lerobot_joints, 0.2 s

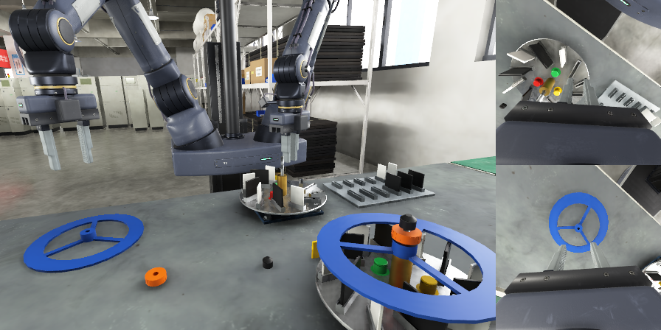R joints 19 17 -7 100 -20 56 -53, 401 -416 172, 0 0 -100, -61 79 0, 46. L joints -27 30 1 126 -31 38 81, 324 74 110, 0 0 -100, -44 90 0, 19. Torso joints 526. Base. Camera 975 -228 296, -92 26 -28, 28 96 -3
{"right_j1.pos": 19.2, "right_j2.pos": 16.6, "right_j3.pos": -7.3, "right_j4.pos": 99.9, "right_j5.pos": -19.5, "right_j6.pos": 56.2, "right_j7.pos": -53.4, "right_grip.pos": 42, "left_j1.pos": -26.8, "left_j2.pos": 29.6, "left_j3.pos": 1.3, "left_j4.pos": 125.9, "left_j5.pos": -30.6, "left_j6.pos": 38.3, "left_j7.pos": 80.6, "left_grip.pos": 17, "t1.pos": 525.8, "forward.pos": 0.0, "left.pos": 0.0, "turn_left.pos": 0.0}

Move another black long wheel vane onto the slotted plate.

{"right_j1.pos": 19.2, "right_j2.pos": 16.6, "right_j3.pos": -7.3, "right_j4.pos": 99.9, "right_j5.pos": -19.5, "right_j6.pos": 56.2, "right_j7.pos": -53.4, "right_grip.pos": 42, "left_j1.pos": -14.5, "left_j2.pos": 25.6, "left_j3.pos": 0.6, "left_j4.pos": 125.3, "left_j5.pos": -32.4, "left_j6.pos": 39.1, "left_j7.pos": 61.6, "left_grip.pos": 17, "t1.pos": 525.8, "forward.pos": 0.0, "left.pos": 0.0, "turn_left.pos": 0.0}
